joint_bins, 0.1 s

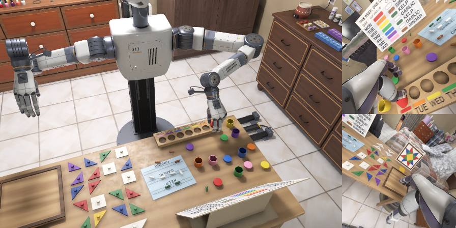R joints -38 73 82 119 89 -97 12, 354 -493 278, 0 0 -100, 100 0 0, 96, tips 15 -12 123, 21 106 124, 4 106 125, -13 107 122, -28 104 102. L joints 89 67 -100 132 -134 72 -101, 477 243 69, 0 0 -100, -100 -9 0, 43, tips 15 -19 125, 24 -76 125, 6 -76 126, -10 -41 65, -21 -39 59. Torso joints 577. Base. Camera 1266 -196 1025, -68 20 -71, 27 96 1

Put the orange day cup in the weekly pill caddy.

128 128 128 128 128 128 128 255 128 128 128 128 128 128 128 128 128 128 128 128 128 128 128 128 114 130 115 130 129 129 122 128 128 128 128 128 128 128 128 128 128 128 128 128 128 128 128 128 128 128
